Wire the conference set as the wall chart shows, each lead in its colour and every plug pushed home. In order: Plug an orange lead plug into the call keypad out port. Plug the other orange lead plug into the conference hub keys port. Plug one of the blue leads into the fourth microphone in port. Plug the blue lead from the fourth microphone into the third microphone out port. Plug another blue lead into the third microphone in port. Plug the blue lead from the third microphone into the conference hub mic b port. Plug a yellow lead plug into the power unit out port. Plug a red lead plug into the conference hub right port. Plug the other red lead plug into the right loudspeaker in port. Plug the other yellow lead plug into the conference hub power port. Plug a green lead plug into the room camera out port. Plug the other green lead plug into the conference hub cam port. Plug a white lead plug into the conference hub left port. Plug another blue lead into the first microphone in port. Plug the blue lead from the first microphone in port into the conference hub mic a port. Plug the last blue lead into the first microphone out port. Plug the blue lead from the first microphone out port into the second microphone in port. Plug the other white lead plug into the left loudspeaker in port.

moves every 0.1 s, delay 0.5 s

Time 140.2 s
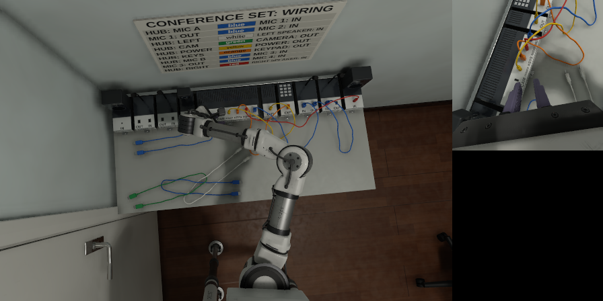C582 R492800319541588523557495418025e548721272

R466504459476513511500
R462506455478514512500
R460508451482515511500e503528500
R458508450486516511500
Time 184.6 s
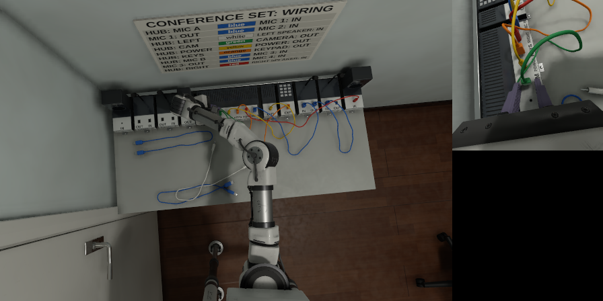C582 R491820331557582509511504401029e525735277

R485476496
R485474493499499500500e493484498
R486471490498497500500e495479497
R489472488497492499500
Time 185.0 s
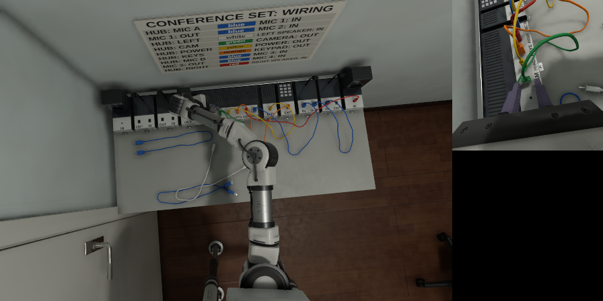C582 R489817331557582509511504401029e525734277

R493480489494484498500
R496488491491478498497
R498493492489475497500
R499495492488474497500e508489498
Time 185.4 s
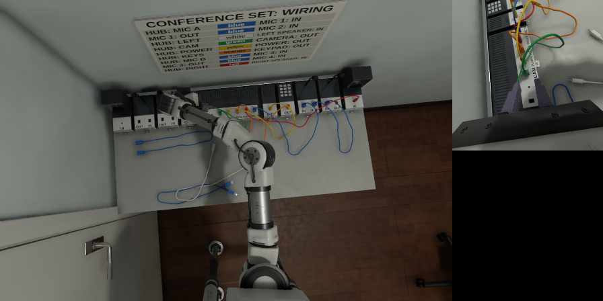C582 R483807329557582509512503401029e522729276

R500497492488473496500e510489497
R500496491489473495500e509490497
R500496489490473495500e509490497
R500496489490473494500e509489497
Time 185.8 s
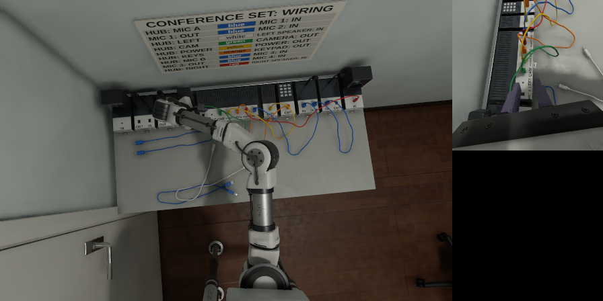C582 R480798324556581517542490410029e524721275

R500497489490473493500e507490497
R500497488490473493500e507491497
R501497487490474492500e507490496
R501497487490474491500e506490496
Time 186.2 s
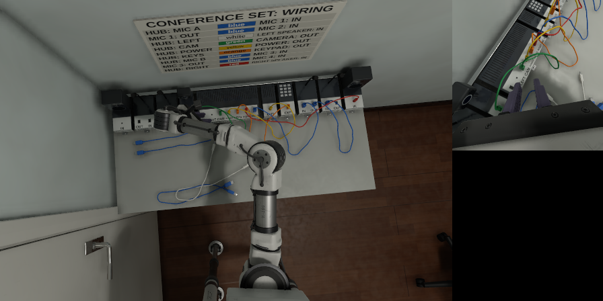C582 R480797320552581525572473437026e528717274

R501498487490474491500e511500499
R500498486491474490500e512503500
R501499486492474489500e508499499
R501499486492474489500e505492497
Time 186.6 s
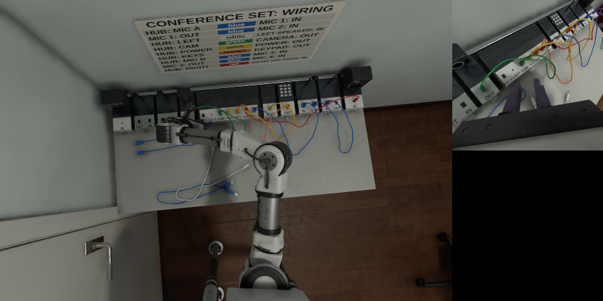C582 R480795315549580533586459470026e531713273

R501500486492474489500e508501499
R501500486492474488500e509505500
R501501486492474487500e504497498
R501501486493475486500e500493498
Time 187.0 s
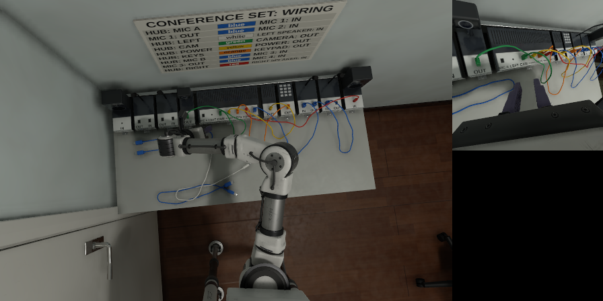C582 R480794309546579541583445512026e535712272

R501502486493475486500e504502500
R501504487493475486500e505506501
R501505487494475485500
R501504487495476484500
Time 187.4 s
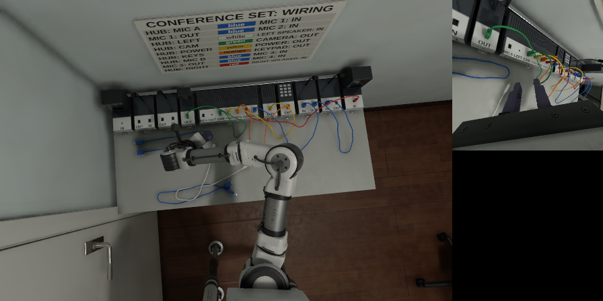C582 R480794302541576550556436552026e539710271

R501505488495476484500e500503501
R501506488495476484500e501507502
R501508489495477483500
R501508490496477482500
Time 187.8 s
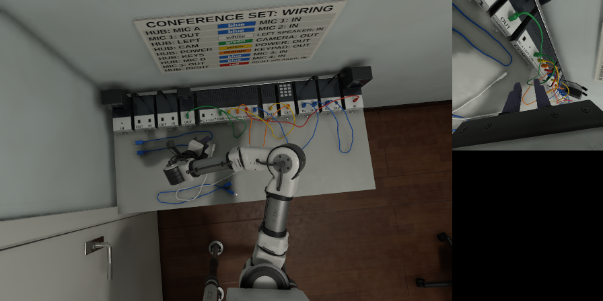C582 R480795296536573558517434573026e540711271

R501509490496477482500e493499501
R501511491496477482500e496508503
R501513492497477481500e492506503
R501513493497478480500
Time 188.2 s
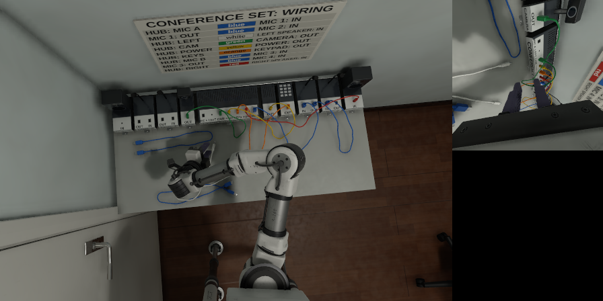C582 R481798291532569565474441576026e539711271

R501513494498479480500e491508504
R500516495498479480500e491513505
R501518496498479480500
R500519497499481481500
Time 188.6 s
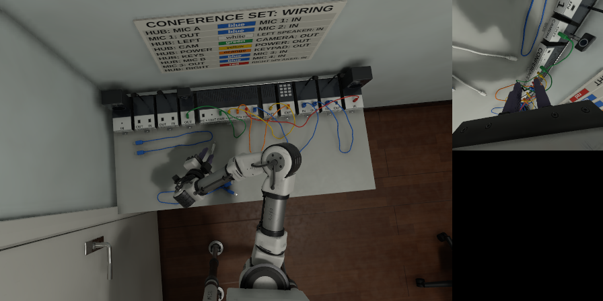C582 R481803287526565572434458562026e535712272

R500520498500485485500
R501520500500490490500e494517505
R501515501500496495500e503520505
R501510500e505515504
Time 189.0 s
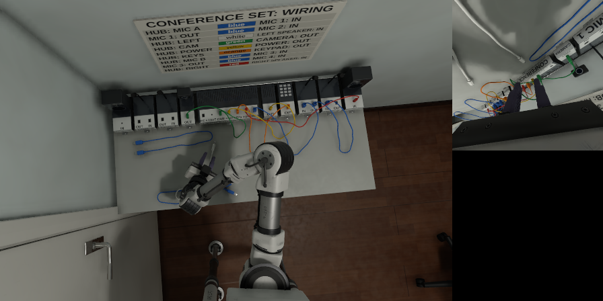C582 R482810285521560577409484537026e530715273

R500504500500500500500e504507502
R500501500e502501501
hold
hold
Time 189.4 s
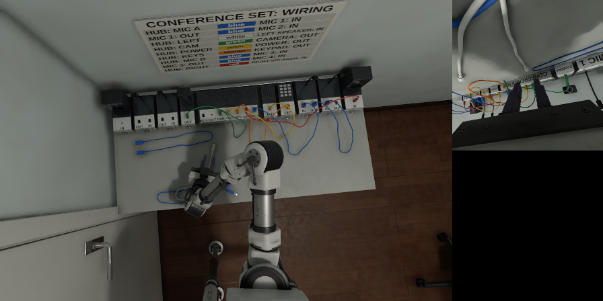C582 R482817284518557581402499522026e525719275

hold
R501501507499500500500
R503503515
R505505523498500500500e517498499
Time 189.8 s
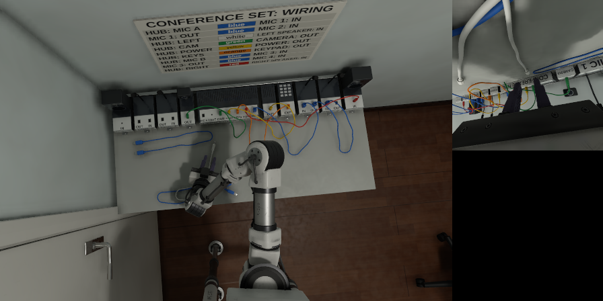C582 R482819284518557581402500522026e527724276

R506508526e525508500
R505514522e518515501
R503518514499500501500
R501515507
R500510502500500500500
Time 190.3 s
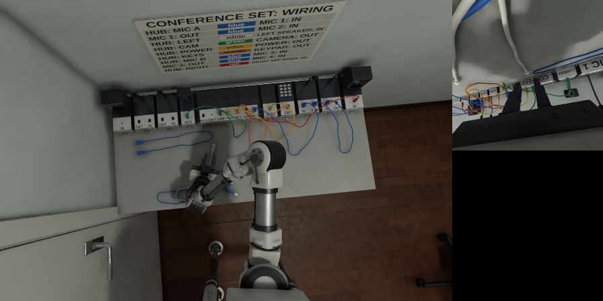C582 R483820289518557580402500522026e530723275

hold
R500501500
hold
R500500500500500500474
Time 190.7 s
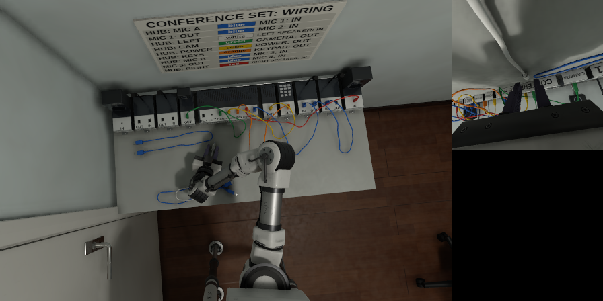C582 R485826297518559579402500522026e536728276

R500500500
hold
hold
hold
hold
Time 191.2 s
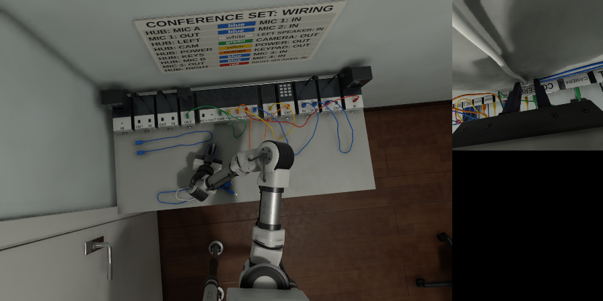C582 R484827297518559579402500522026e535729276

hold
hold
R500495500
R500487499500499500500
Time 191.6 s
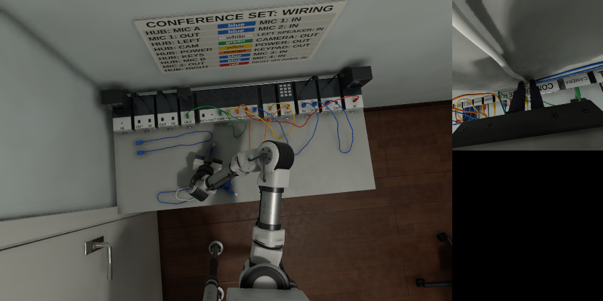C582 R484827297518559579402500522011e535729276

R499473498500497500500e516483496
R498460498499494500500e525477491
R497449497499491500500e537474487
R495444495500489501500e543477483
R493441494500488501500e549488481
R493440493500488500500e548496480
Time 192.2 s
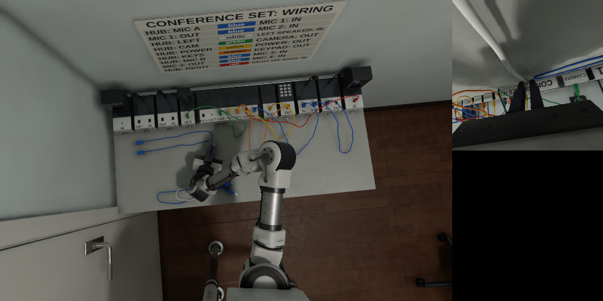C582 R484823297517559579402500521011e536727275

R492440493501489500500e540491480
R491441492501489501500e533495481
R490441491501489501500e528492481
R490440491501489501500e524499484
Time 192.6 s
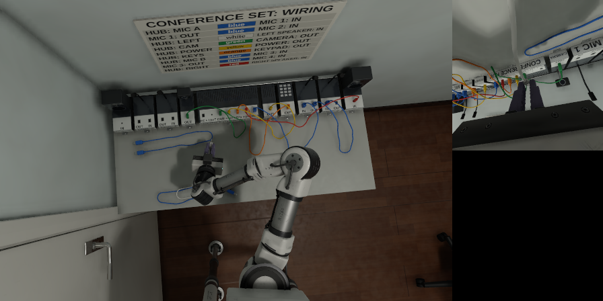C582 R482798295503560580400499505011e556716268

R489440491501489501500e519497485
R489441491501489501500e514491485
R488440491502490501500
R488440490502490501500
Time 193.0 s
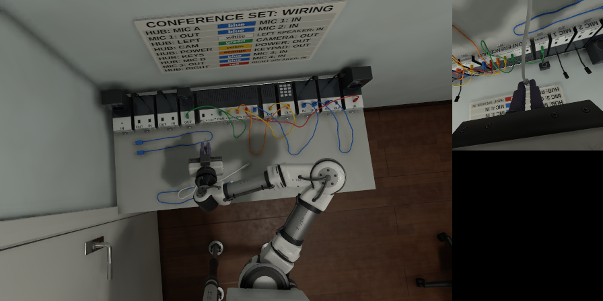C582 R478771291489559580401498488011e571713259

R488441490502489501500
R489441490502490501500
R489440490502490501500e497494499
R489439490503490501500e491502509
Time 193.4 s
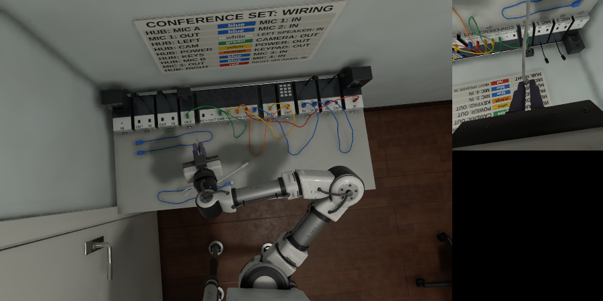C582 R474745287476557578404498473011e578709253

R489440491503490501500
R489441492503490501500
R490439492503489501500
R491439491503489502500
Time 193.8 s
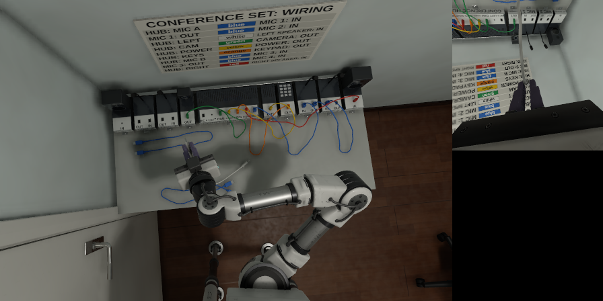C582 R470722284466555576408498460011e579705250

R492439492503490502500e477491510
R493439493503492502500e474488509
R493440495503495501500
R494442495502497501500e470477500
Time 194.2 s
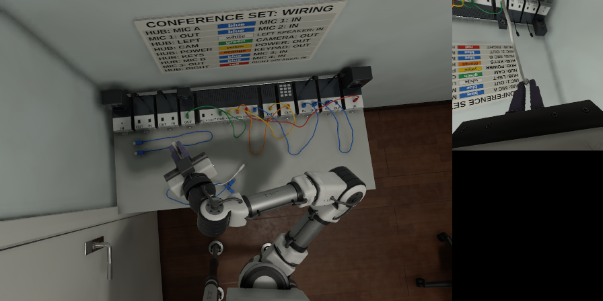C582 R465692279452551571417499445011e573702253

R497448496e471479500
R498458499
R499472500
R500484499
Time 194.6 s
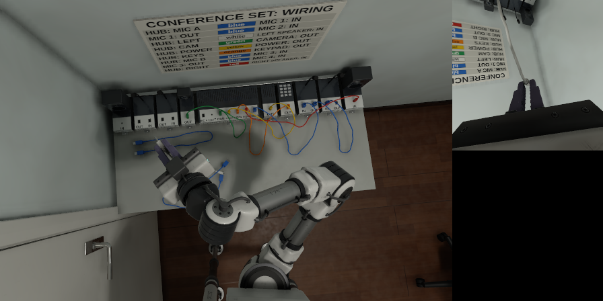C582 R461666277443548566424499435011e563695255

R500493500
hold
hold
hold
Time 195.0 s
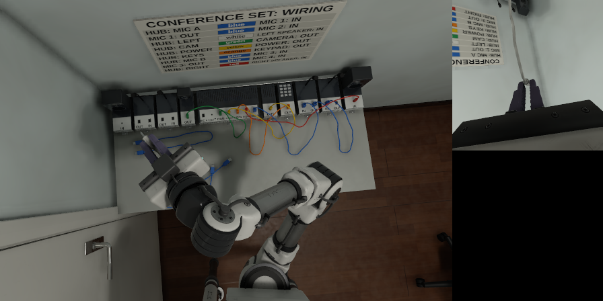C582 R460648276441547566425499434011e554688254

hold
hold
hold
hold
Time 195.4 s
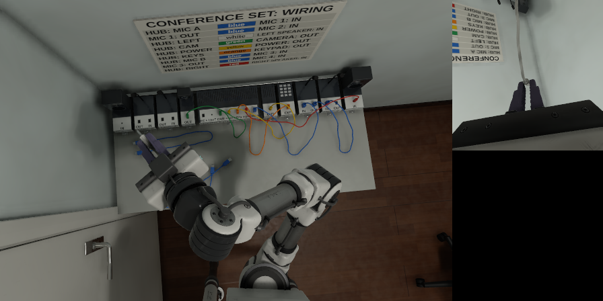C582 R460646276442547566425499434011e552685253

hold
hold
hold
hold
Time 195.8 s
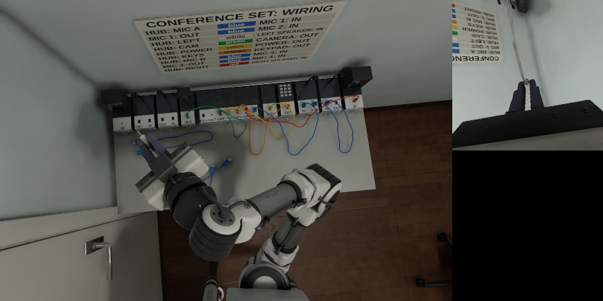C582 R460646276442547566425499434011e552685253

hold
hold
hold
hold
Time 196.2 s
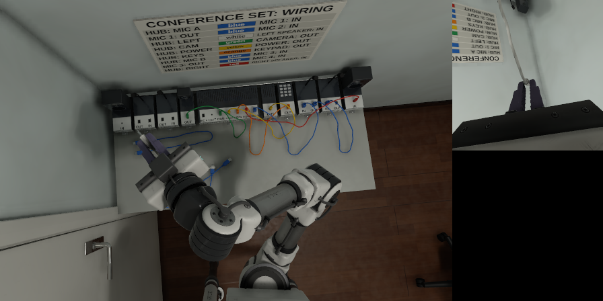C582 R460646276442547566425499434011e552685253

hold
hold
hold
hold
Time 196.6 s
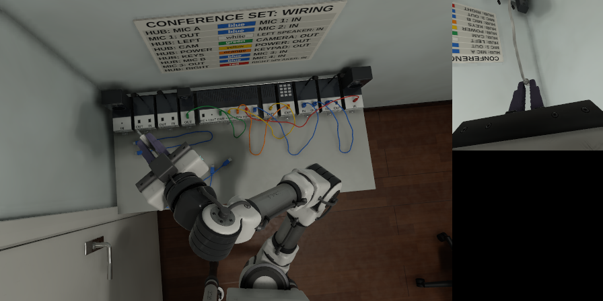C582 R460646276442547566425499434011e552685253

hold
hold
hold
hold
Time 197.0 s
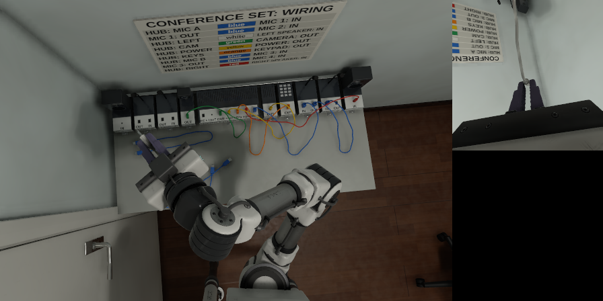C582 R460646276442547566425499434011e552685253

hold
hold
hold
hold
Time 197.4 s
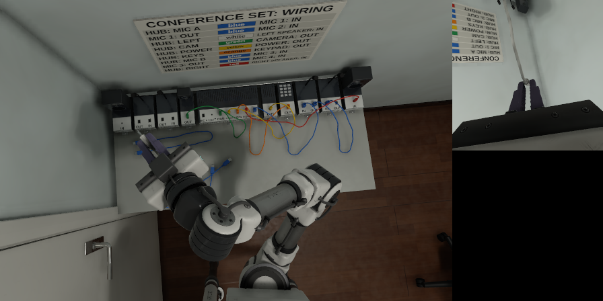C582 R460646276442547566425499434011e552685253

hold
hold
hold
hold
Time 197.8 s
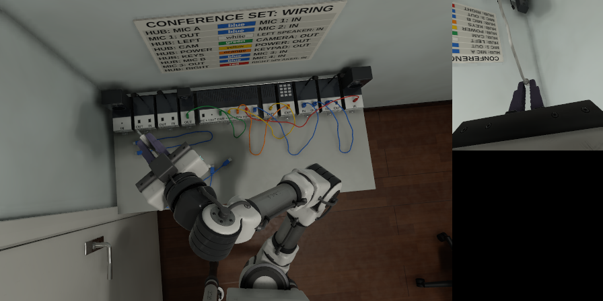C582 R460646276442547566425499434011e552685253

hold
hold
hold
hold
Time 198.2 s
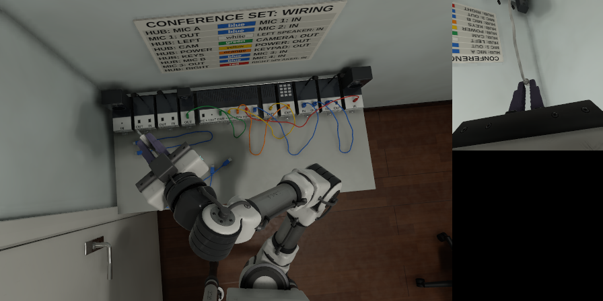C582 R460646276442547566425499434011e552685253

hold
hold
hold
hold
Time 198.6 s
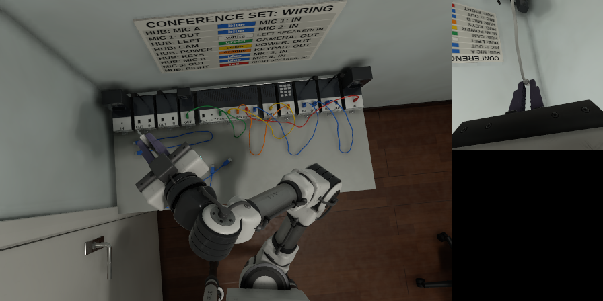C582 R460646276442547566425499434011e552685253

hold
hold
hold
hold
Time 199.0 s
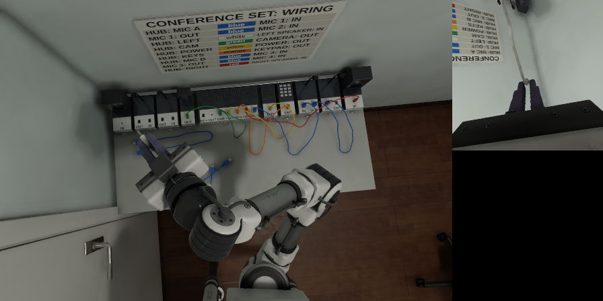C582 R460646276442547566425499434011e552685253

hold
hold
hold
hold
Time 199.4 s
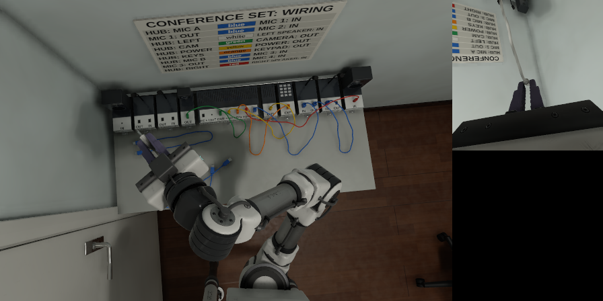C582 R460646276442547566425499434011e552685253

hold
hold
hold
hold
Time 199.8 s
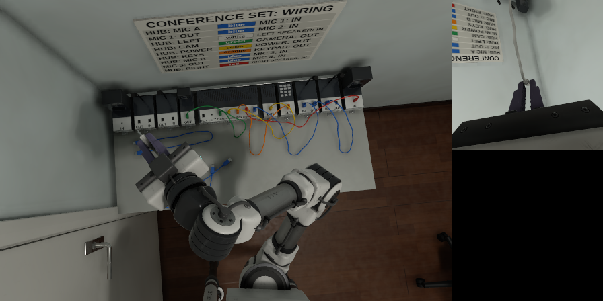C582 R460646276442547566425499434011e552685253

hold
hold
hold
hold
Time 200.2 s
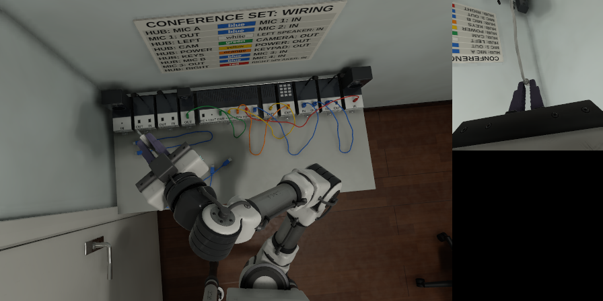C582 R460646276442547566425499434011e552685253

hold
hold
hold
hold
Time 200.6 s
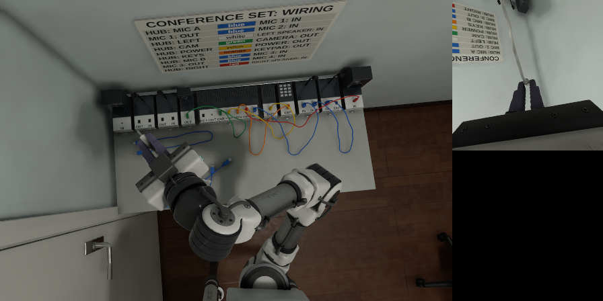C582 R460646276442547566425499434011e552685253

hold
hold
hold
hold
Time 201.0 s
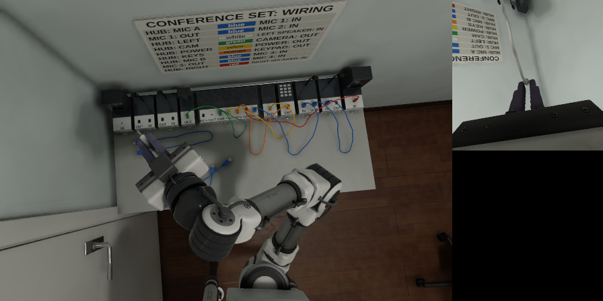C582 R460646276442547566425499434011e552685253

hold
hold
hold
hold
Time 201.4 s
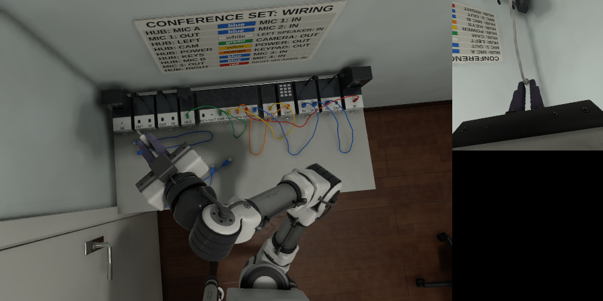C582 R460646276442547566425499434011e552685253

hold
hold
hold
hold
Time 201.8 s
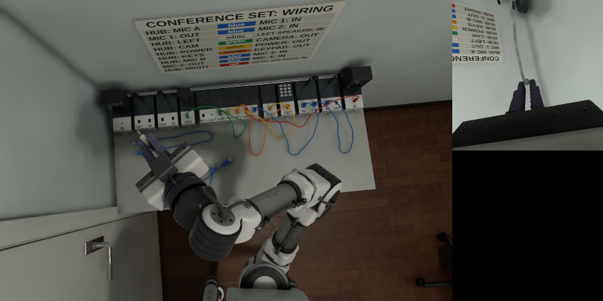C582 R460646276442547566425499434011e552685253

hold
hold
hold
hold
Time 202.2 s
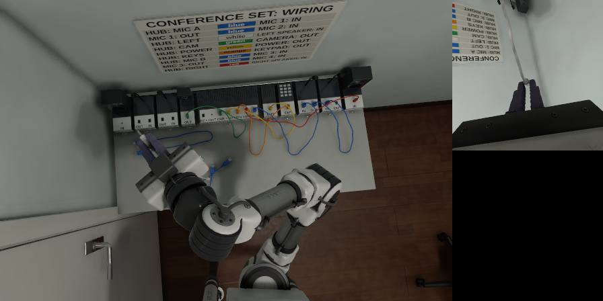C582 R460646276442547566425499434011e552685253

hold
hold
hold
hold
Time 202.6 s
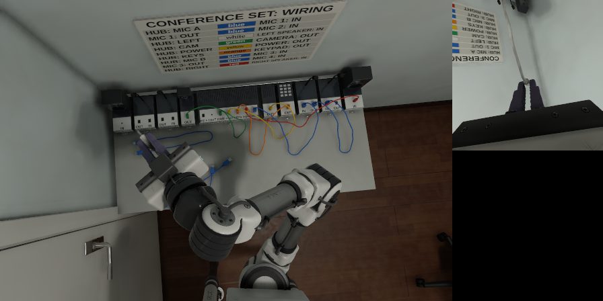C582 R460646276442547566425499434011e552685253

hold
hold
hold
R506501501
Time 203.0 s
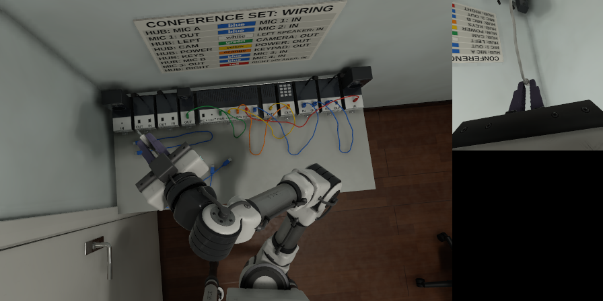C582 R460646276442547566425499434011e552685253

R515502501
R528503502
R538504502
R546505502e529518498
